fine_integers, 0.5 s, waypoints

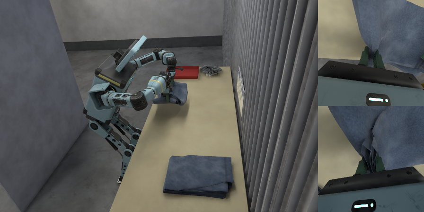R 503 -67 185, 1 14 -99, -1 99 14, 22. L 499 154 186, 0 -17 -99, -1 -99 17, 15. Base. Camera 850 -1591 1127, -23 81 -54, 97 21 -10
50304,-6739,18517,-103,31250,2174,2191,49875,15431,18565,29738,-144,-12,1466,0,0,0

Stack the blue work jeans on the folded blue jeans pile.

50274,-6856,18632,-115,31239,2158,1305,49838,15380,18686,29772,-146,-12,801,241,-2922,110
